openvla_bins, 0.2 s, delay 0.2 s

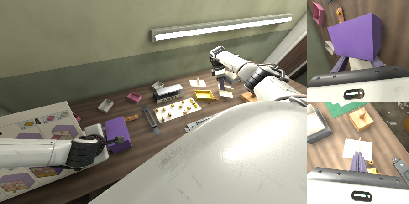R 485 -101 723, 49 66 56, -30 74 -60, 2. L -230 174 513, -20 18 96, 31 94 -12, 70. Base. Camera 551, 0 -65 -76

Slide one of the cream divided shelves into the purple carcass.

94 139 112 138 149 165 0 128 128 128 128 128 128 139 128 128 128
